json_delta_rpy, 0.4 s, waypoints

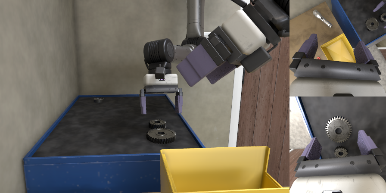R 392 25 87, 13 26 -96, 90 -43 1, 94. L 509 293 237, 38 -64 -67, -90 -41 -12, 94. Base. Camera 804 576 290, -53 -82 -23, -84 54 0

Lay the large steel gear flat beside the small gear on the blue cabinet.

{"right": {"position": {"x": -11.6, "y": -24.5, "z": 40.3}, "rotation": {"roll": -0.6, "pitch": 0.5, "yaw": 0.0}}, "left": {"position": {"x": 0.2, "y": -0.1, "z": 0.0}}}
